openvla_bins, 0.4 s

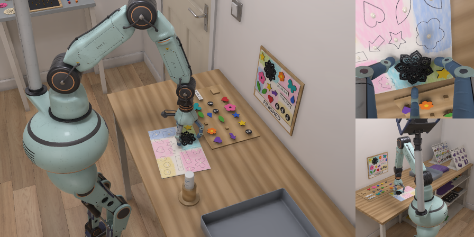R 35 72 1679, 1 76 65, 51 -56 65, 91, tips 0 -54 147, 46 27 147, -46 27 147. Base. Camera 1968, -1 -76 -65

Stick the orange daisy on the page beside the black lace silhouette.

162 103 119 128 137 135 111 128 141 122 117 121 121 139 121 121 128 128 128
